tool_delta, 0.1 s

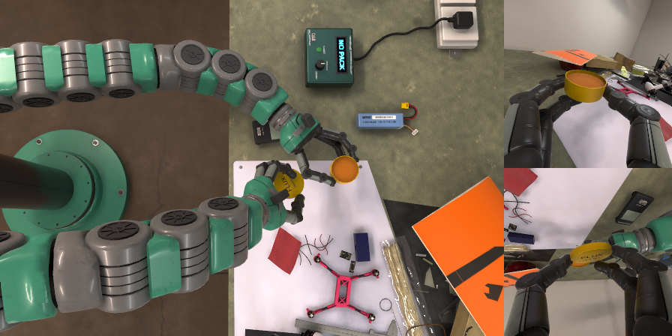R 77 784 67, 49 80 35, -47 -10 88, 41, tips 0 -30 145, 12 40 147, -12 16 143. L 183 850 104, 72 3 -70, -69 -15 -71, 37, tips 0 28 145, 12 -38 147, -12 -13 142. Camera 937, 0 99 13, 100 0 0

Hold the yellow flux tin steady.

R529503503499506499485t500516496i500471494m500500500 L500500500500500500485t500480494i500530493m500500500
